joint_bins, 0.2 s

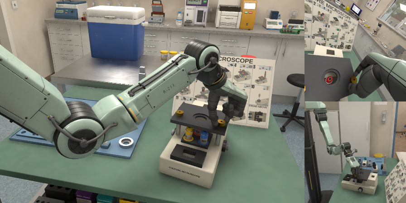R joints 62 32 86 -2 -79 2, 421 -606 169, 1 -2 -100, 43 -90 2, 14, tips 20 32 148, 20 79 150, 9 53 85, -14 50 75. Torso joints 743. Camera -233 -366 561, 89 -2 -45, -1 -100 3

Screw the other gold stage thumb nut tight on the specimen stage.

129 128 129 128 128 127 29 118 130 128 138 127 128 128 128 128 128 128 128 128
